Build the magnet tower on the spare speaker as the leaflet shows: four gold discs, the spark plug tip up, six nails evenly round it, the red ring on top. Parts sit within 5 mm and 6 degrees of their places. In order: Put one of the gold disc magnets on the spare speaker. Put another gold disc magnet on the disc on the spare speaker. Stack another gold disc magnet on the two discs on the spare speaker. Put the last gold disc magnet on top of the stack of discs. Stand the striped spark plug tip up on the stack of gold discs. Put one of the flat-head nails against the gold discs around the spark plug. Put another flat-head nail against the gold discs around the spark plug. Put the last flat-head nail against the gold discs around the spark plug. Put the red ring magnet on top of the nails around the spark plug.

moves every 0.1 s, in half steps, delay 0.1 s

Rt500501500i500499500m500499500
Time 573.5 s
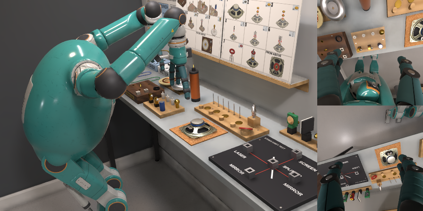C523 R508612554500600500477500597126t500425646i512574647m488574647e456588513 L488618656499600500523500403126t500575645i512426647m488426647e476578727

R501500506t500509500i500491500m500491500 L497500508e494494511
R502500516t500512500i500488500m500488500 L493500523e484484527
R503500520t500511500i500489500m500489500 L488500540e476482542
R502498516t500508499i500490499m500490499 L482498555
R501500508t500507500i500489500m500489500 L477500566
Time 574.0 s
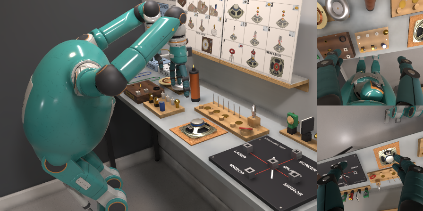C523 R508612558501600500477500597104t500438646i512560647m488560647e457585514 L486618664500600499523499403126t500575645i512426647m488426647e471576736

Rt500506500i500489500m500489500 L476500574
Rt500506500i500488500m500488500 L478500570
R500500500t500507500i500489500m500489500 L480500557
Rt500508500i500489500m500489500 L486500540500500502500
Rt500508500i500488500m500488500 L492500525
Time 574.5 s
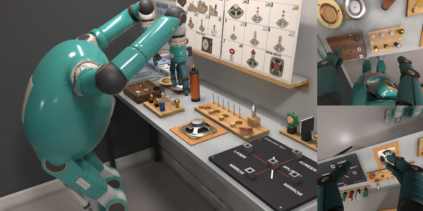C523 R508612558501600500477500597077t500448646i512543647m488543647e457585514 L480618681500600499523499403126t500575645i512426647m488426647e462578751

Rt500509500i500488500m500488500 L496500513
Rt500509500i500488500m500488500 L499500504
Rt500509500i500488500m500488500
Rt500510500i500488500m500488500
Rt500512500i500489500m500489500
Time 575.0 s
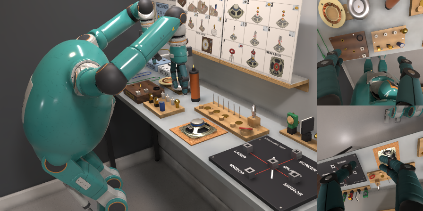C523 R508612558500600500477500597047t500461646i512526647m488526647e457585514 L480618683499600499523500403126t500575645i512426647m488426647e461578753

Rt500512500i500494500m500494500
Rt500513500i500496500m500496500
Rt500504499i500498499m500498499
R502502502t500504499i500495499m500495499
R502504502t500505500i500499500m500499500
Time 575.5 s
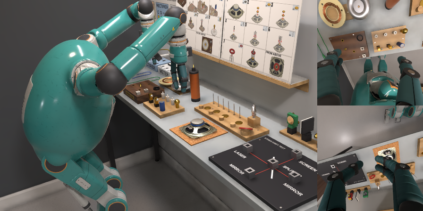C523 R508612558500600500477500597026t500475645i512518646m488518646e457585514 L480618683499600499523500403126t500575645i512426647m488426647e461578752

R502504502502502500500t500503500i500499500m500499500
R502506502t500506499i500497499m500497499
R503510504502502500500t500501500i500501500m500501500e506510499
R503512506502504500500t500502500e506512499
R505510507502504500500e506510499
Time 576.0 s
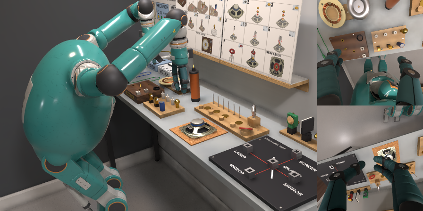C523 R509614559501600502480498598020t500480645i512517646m488517646e457587514 L480618683499600499523500403126t500575645i512426647m488426647e461578752

R505512507502502502500e508512499
R507514509504502501500e508508501
R508518511504504501500e508510501
R508516515504502499500e510514501
R509516519504502499500e514514502
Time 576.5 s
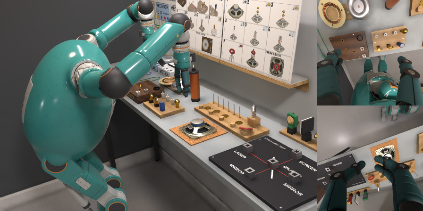C523 R511618562500600505482495598020t500481645i512518646m488518646e460590514 L480618683499600500523500403126t500575645i512426647m488426647e461578752

R507516521504502501500e514514502
R507516523504502501500e515510504
R510518525504500501500e517510506
R510516527e521512507
R509514531502500502500e523510509
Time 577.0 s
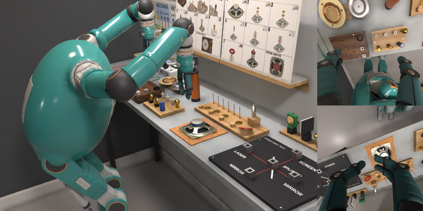C523 R513623568499600508483492598020t500481645i512518646m488518646e465593515 L480618683499600500523500403126t500575645i512426647m488426647e461578752

R507514535e524506511
R507514535502498500500e522504511
R507512533e522500513
R505508534500498502500e522492515
R505508536500496502500e522492515
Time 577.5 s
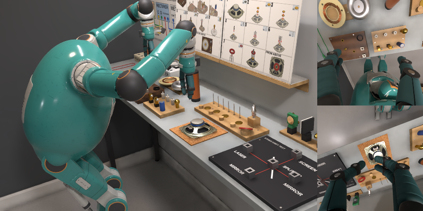C523 R515626578498600509482491598020t500481645i512518646m488518646e471593519 L480618683499600500523500403126t500575645i512426647m488426647e461578752

R503506534500496500500e520492515
R503506532498498498500e521488517
R500504530498498498500e519484518
R500502528498498498500e516484516
R500502526498498498500e516488516
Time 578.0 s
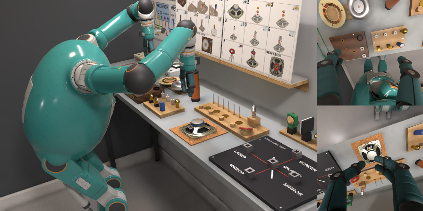C523 R516627587498600507480493598020t500481645i512518646m488518646e477590523 L480618683499600500523500403126t500575645i512426647m488426647e461578752

R499500524496498499500e514486514
R499500520496498499500e512484514
R498498516496498499500e508482511
R498500514e506480511
R498500514498498498500e506482511
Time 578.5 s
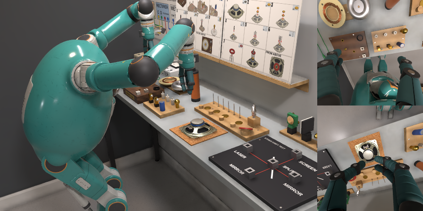C523 R516628592499600503478497597020t500481645i512518646m488518646e480585527 L480618683499600500523500403126t500575645i512426647m488426647e461578752

R497498510498500498500e505488509
R499498508496500499500e505492505
R499500506e503490506
R499500504
hold
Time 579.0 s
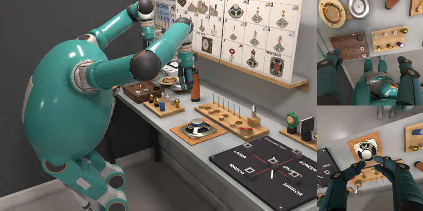C523 R515627594500600500477500597020t500481645i512518646m488518646e481583529 L480618683499600499523500403126t500575645i512426647m488426647e461578752

hold
hold
B500498502
B501493508
B503485516
B504477524
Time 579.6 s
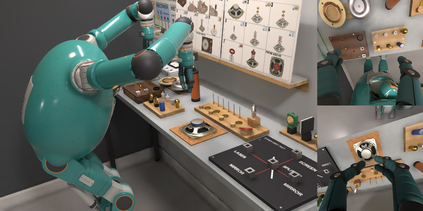C523 R517627595500600500475500597020t500481645i512518646m488518646e485583528 L480618682500600499525499403126t500575645i512426647m488426647e460578751

R504502497500500500500 B505472529
B506471531
R500500500 B506473530
B505477525
B503483518
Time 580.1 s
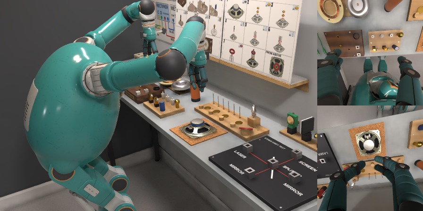C523 R529627594500600500465500594020t500481645i512518646m488518646e504583525 L482618677499600499536500407126t500575645i512426647m488426647e454578744

B501491509
hold
hold
hold
hold
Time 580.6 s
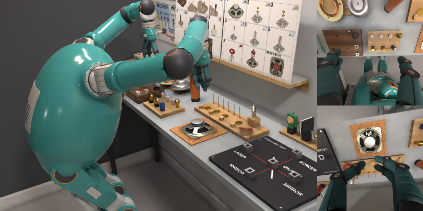C523 R530627595500600500463500593020t500481645i512518646m488518646e506583525 L481618677499600499537500407126t500575645i512426647m488426647e453578742

hold
hold
hold
R509508507
R520516515500498500500
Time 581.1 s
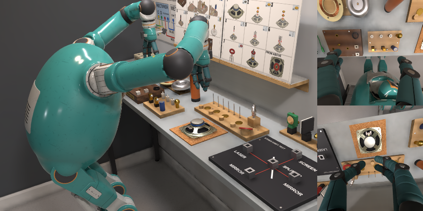C523 R531628595500600500463500593020t500481645i512518646m488518646e507583525 L481618676500600499537500407126t500575645i512426647m488426647e453578742

R534530523500496500500
R543542530500496500500
R550550537500494500500
R556554540500494498500
R556556540500494498500
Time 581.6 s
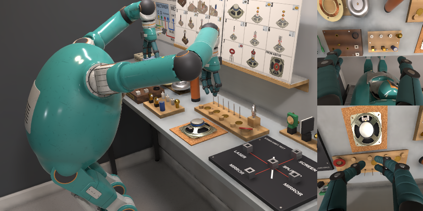C523 R543639604500600500459500591020t500481645i512518646m488518646e515589535 L482618676499600499537500407126t500575645i512426647m488426647e453578742

R552556537
R540548528500496498500
R529540520500496498500e514512526
R518530514
R509518507
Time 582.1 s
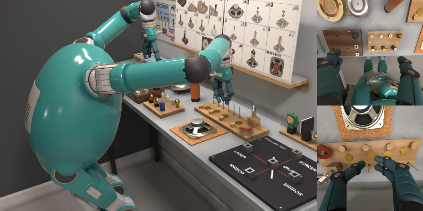C523 R553652611500600500456500590020t500481645i512518646m488518646e521594544 L482618676500600499537500407126t500575645i512426647m488426647e453578742

R502508502
R500502500500498500500
hold
hold
hold
R498518500
